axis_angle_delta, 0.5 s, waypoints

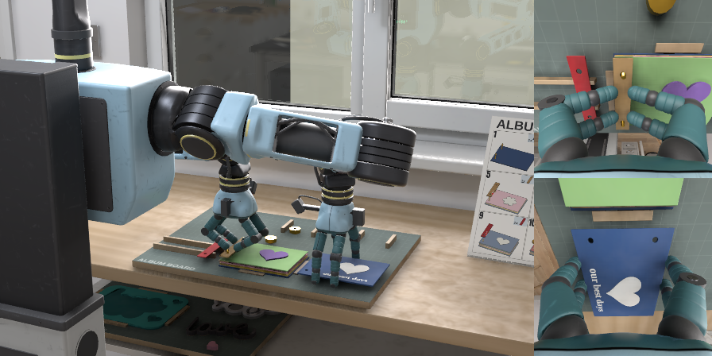R 363 -350 833, 0 0 -100, 100 0 0, 107, tips 19 -62 132, 19 62 132, -19 62 132, -19 -61 132. L 361 -135 830, 0 0 -100, 1 -100 0, 10, tips 19 13 109, 19 -13 109, -19 -13 109, -19 13 109. Base. Camera -1130 -885 1513, 87 40 -30, 41 -91 -1

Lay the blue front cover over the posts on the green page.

right position: 0.0 0.0 0.0; gripper: 9.3; thumb: 0.0 0.5 0.1; index: 0.0 -0.8 0.2; middle: 0.0 -0.8 0.2; ring: 0.0 0.8 0.2
left position: 0.0 -0.1 -0.4; gripper: 1.0; thumb: 0.0 0.2 0.0; index: 0.0 -0.1 0.0; middle: 0.0 -0.1 0.0; ring: 0.0 0.2 0.0
base: 0.0 0.0 0.0
